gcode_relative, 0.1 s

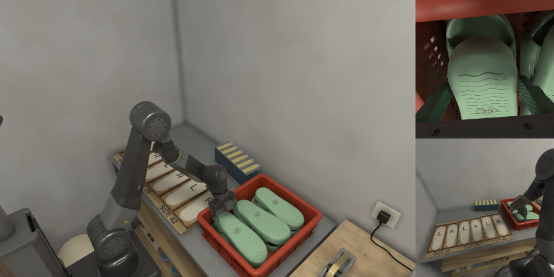R 484 -152 111, 0 -35 -94, 100 0 0, 88. Base. Camera -20 -688 1034, 51 65 -56, 78 -63 -3

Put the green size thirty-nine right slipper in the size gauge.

G91 G1 X-0.6 Y-2.9 Z12.7 A-1.2 B0.0 C0.0 S86.0
